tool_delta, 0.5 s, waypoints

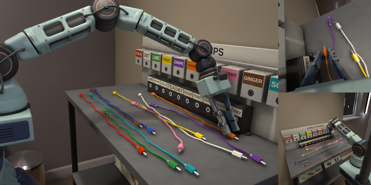R 314 324 751, 35 86 -37, -87 15 -47, 27. Base. Camera 1221, 1 27 96, 100 -2 0

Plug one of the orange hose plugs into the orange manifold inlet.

R494507511493501496500
